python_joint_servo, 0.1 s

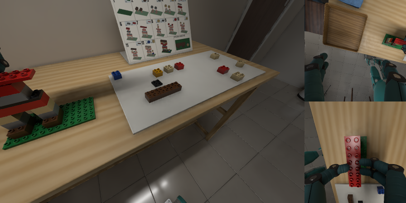R joints 108 20 -86 71 101 -80 84, 475 83 896, -6 2 -100, 97 -22 -7, 20, tips 0 -21 129, 12 16 130, -12 17 131. L joints 107 94 -68 96 -71 106 -60, 440 400 1125, 0 0 -100, 0 -100 0, 126, tips 0 75 145, 12 -74 147, -12 -74 147. Torso joints 454. Base. Head -39 46. Camera 168 -51 1000, 54 -44 -72, -63 -78 0
right.servo_j([1.887, 0.356, -1.493, 1.245, 1.758, -1.388, 1.474])
right.gripper.move(0.020)
right.move_thumb(0.000, -0.021, 0.129)
right.move_index(0.012, 0.016, 0.130)
right.move_middle(-0.012, 0.017, 0.131)
left.servo_j([1.861, 1.632, -1.190, 1.667, -1.247, 1.846, -1.052])
left.gripper.move(0.126)
left.move_thumb(0.000, 0.075, 0.145)
left.move_index(0.012, -0.074, 0.147)
left.move_middle(-0.012, -0.074, 0.147)
torso.move(0.454)
base.move(0.000, 0.000, 0.000)
head.move(-0.679, 0.798)

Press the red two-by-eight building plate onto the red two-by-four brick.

right.servo_j([1.867, 0.346, -1.505, 1.233, 1.742, -1.374, 1.469])
right.gripper.move(0.005)
right.move_thumb(0.000, -0.004, 0.119)
right.move_index(0.012, 0.003, 0.124)
right.move_middle(-0.012, 0.003, 0.124)
left.servo_j([1.862, 1.629, -1.190, 1.661, -1.248, 1.848, -1.054])
head.move(-0.677, 0.798)
